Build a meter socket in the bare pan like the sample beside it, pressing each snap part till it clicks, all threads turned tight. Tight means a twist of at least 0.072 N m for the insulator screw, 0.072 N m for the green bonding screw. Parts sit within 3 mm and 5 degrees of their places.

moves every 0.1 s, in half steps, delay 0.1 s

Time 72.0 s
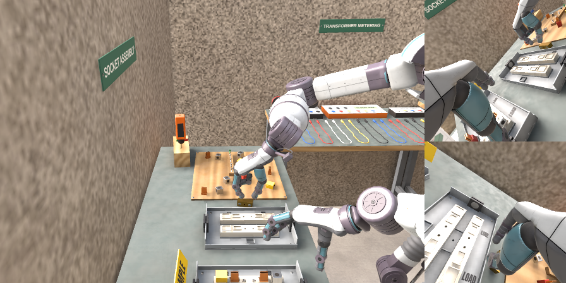C524 R527667503501600501400501507016t521532653i523583654m509553589e592609610 L549657427470595507580529448119t522514652i530370654m506370654e659573330

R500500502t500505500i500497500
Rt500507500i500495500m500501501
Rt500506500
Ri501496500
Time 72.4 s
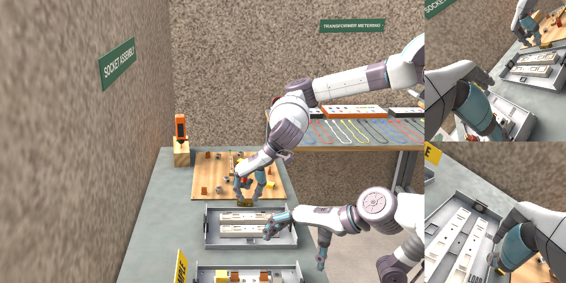C524 R528667504501600500400501507008t521538653i523579655m509554593e592609610 L549657427470595507580529448119t522514652i530370654m506370654e659573330

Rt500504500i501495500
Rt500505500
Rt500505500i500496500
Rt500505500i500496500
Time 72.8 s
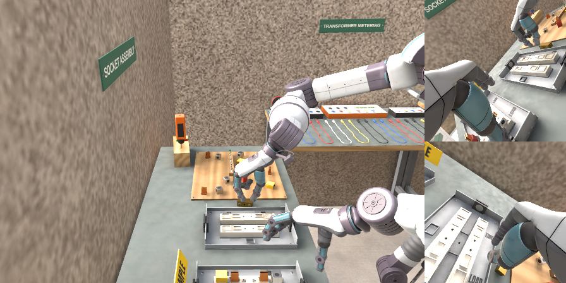C524 R527667503501600500400501507002t522542653i524574655m509554593e592609610 L549657427470595507580529448119t521514652i530370654m506370654e659573330

R500500500t500505500i500496500
Rt500505500i501495500
R500498502t500497500i500501500
R505484526500510502500t499492500i499506500
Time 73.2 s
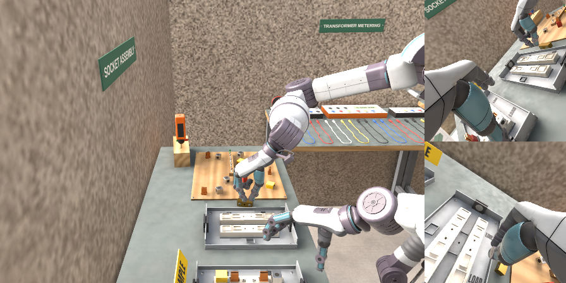C524 R527667503501600500400501507000t522548654i525569655m509554593e592609610 L549657427470595507580529448119t521514652i530370654m506370654e659573330

R510470553500522502500t500489500i499510500
R513474573502528502500t500488500i499512500e519490539
R513488575502526502500t500488500i498512500e523492538
R508500555502518502500t500488500i498512500e519496529
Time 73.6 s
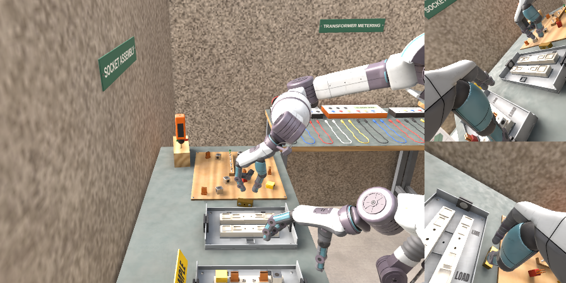C524 R529663514499600501402499521011t521536654i523581655m509555593e595608615 L549657427470595507580529448119t522514652i530370654m506370654e659573330

R504500532502510502500t500488500i498511500
R502502512502504500500t500488500i499511500
Rt500489500i499511500
hold
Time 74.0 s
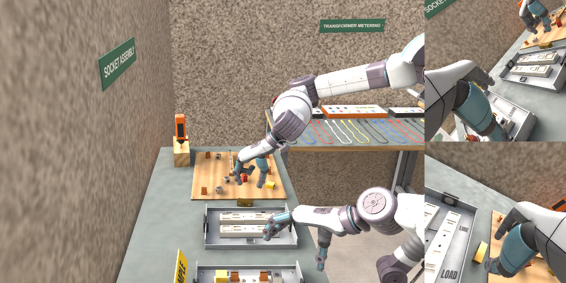C524 R530663520499600502404498527035t521520654i521596655m509555593e598608620 L549657427470595507580529448119t521514652i530370654m506370654e659573330

hold
hold
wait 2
R489522494
R478546490498500500500
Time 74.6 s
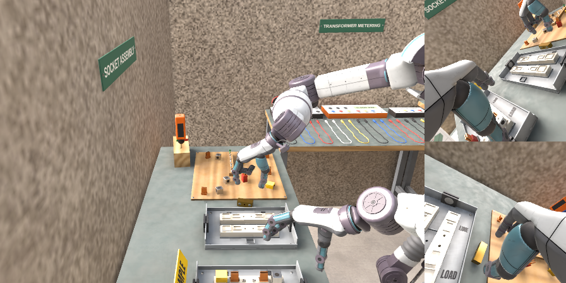C524 R530663520499600502404498527041t521516654i521600655m509555593e598608620 L549657427470595507580529448119t521514652i530370654m506370654e659573330

R480564491
R489560498e505524493
R498550500e506516497
R502540500e506514499
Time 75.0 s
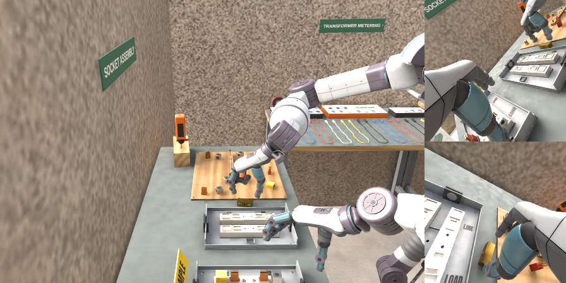C524 R527674519499600501404499527041t521516654i521600655m509555593e598613617 L549657427470595507580529448119t521514652i530370654m506370654e659573330

R500530500
R500526500
R500518500
R500510500
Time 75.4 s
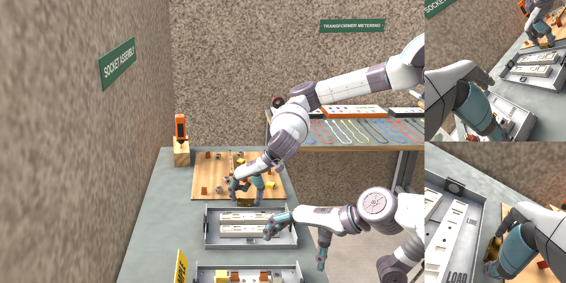C524 R527680519499600501404498527041t521516654i521600655m509555593e599616616 L549657427470595507580529448119t521514652i530370654m506370654e659573330

hold
hold
hold
R500502500t500506500i500497500
Rt500508500i500495500
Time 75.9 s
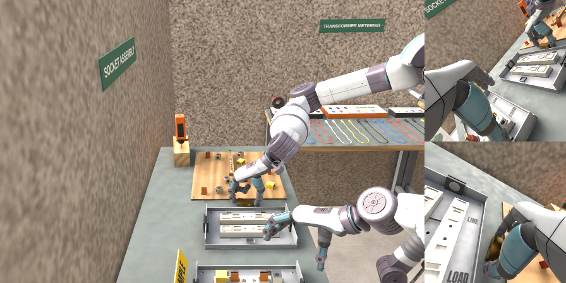C524 R527681519499600501404498527041t521516654i521600655m509555593e599616616 L549657427470595507580529448119t522514652i530370654m506370654e659573330

hold
Rt500505500i500494500
R500498500t500499500i500498500
Rt501504499i501494499m500500498
Rt501509498i501490498m500499496
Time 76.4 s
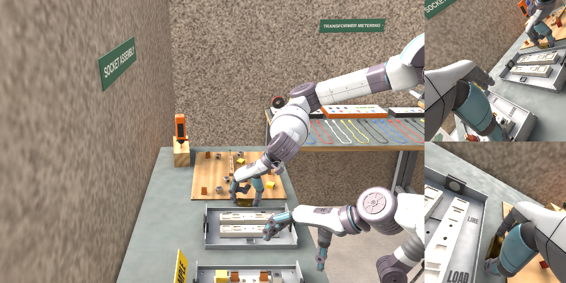C524 R527681519499600501404498527033t521522654i521596655m509555593e599616616 L549657427470595507580529448119t522514652i530370654m506370654e659573330

Rt501512498i502488498
R500490500500496500500m500500496
R500470502500490500500t500512498i501488499m500500496
R501456508500480500500m500500496
